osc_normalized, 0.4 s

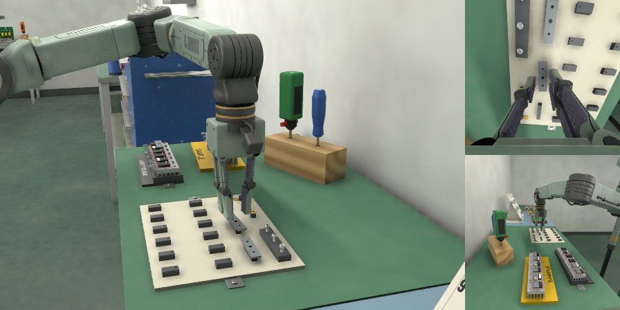R 660 -226 811, -1 -1 -100, -99 -14 1, 24. Base. Camera 499 -941 1130, 20 93 -30, 98 -22 -1

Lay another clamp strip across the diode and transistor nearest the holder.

[-0.001, 0.001, -0.061, 0.004, -0.013, 0.001, 0.60, 0.000, 0.000, 0.000]
